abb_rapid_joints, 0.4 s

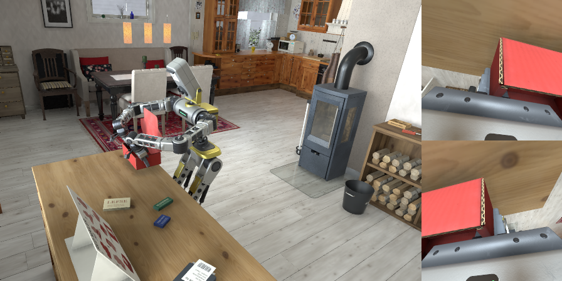R joints 79 27 -84 81 -79 103 56, 422 -116 895, -41 1 -91, -1 -100 0, 9. L joints 80 27 -85 81 -80 103 55, 424 124 895, -40 1 -92, -1 -100 0, 9. Torso joints 386. Base. Camera 1054 1671 1795, -53 -75 -40, -83 55 6
T_ROB_R: MoveAbsJ [79.4,26.6,-84.2,80.7,-79.4,103.3,56.5], vmax, fine, tool0;
T_ROB_R: g_MoveTo 9.1;
T_ROB_L: MoveAbsJ [80.0,27.4,-84.9,81.0,-79.9,103.3,54.9], vmax, fine, tool0;
T_ROB_L: g_MoveTo 9.1;
Set_torso [386.4];
Set_base [0.0,0.0,0.0];

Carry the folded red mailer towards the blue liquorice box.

T_ROB_R: MoveAbsJ [81.2,26.9,-85.4,81.4,-77.9,102.9,56.7], vmax, fine, tool0;
T_ROB_R: g_MoveTo 0.0;
T_ROB_L: MoveAbsJ [81.7,27.3,-86.2,80.7,-77.8,103.4,55.0], vmax, fine, tool0;
T_ROB_L: g_MoveTo 0.5;
